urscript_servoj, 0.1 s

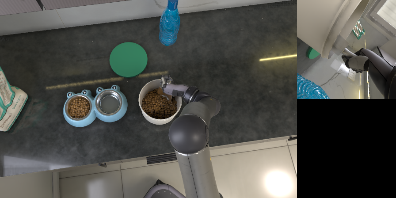R joints 138 21 -55 118 -54 85 -46, 435 -479 1024, 75 -59 -30, 63 77 5, 0, tips 34 62 81, 19 27 67, 5 32 53, -9 35 56. Torso joints 775. Camera 267 -147 1936, 17 -23 -96, -80 -60 0
servoj([2.4087, 0.3600, -0.9674, 2.0557, -0.9465, 1.4760, -0.8002])
rq_move(255)
set_thumb([0.034, 0.062, 0.081])
set_index([0.019, 0.027, 0.067])
set_middle([0.005, 0.032, 0.053])
set_ring([-0.009, 0.035, 0.056])
set_torso([0.775])

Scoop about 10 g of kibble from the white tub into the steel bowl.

servoj([2.3997, 0.3523, -0.9185, 2.1146, -0.9230, 1.4878, -0.8354])
rq_move(254)
set_thumb([0.033, 0.065, 0.079])
set_index([0.019, 0.025, 0.065])
set_middle([0.005, 0.035, 0.051])
set_ring([-0.009, 0.036, 0.055])
